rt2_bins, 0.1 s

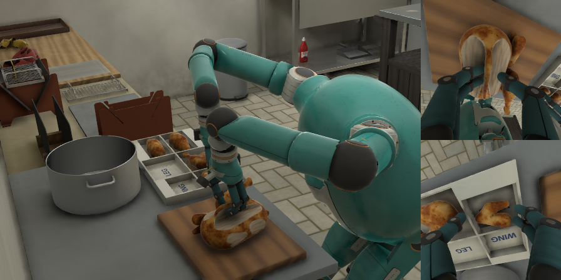R 413 -112 49, 0 -1 -100, 7 100 -1, 83, tips 0 -53 145, 12 48 147, -12 47 146. L 443 207 117, -4 -18 -98, 48 -87 13, 23, tips 0 20 145, 12 -19 146, -12 -21 146. Base. Camera 682 1290 804, -17 -89 -42, -97 22 -6

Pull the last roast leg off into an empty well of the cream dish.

0 128 128 135 128 128 128 58 128 130 128 128 127 129 128 127 128 128 128 128 128 128 128 189 128 128 128 128 128 128 128 129 128 128 128 128
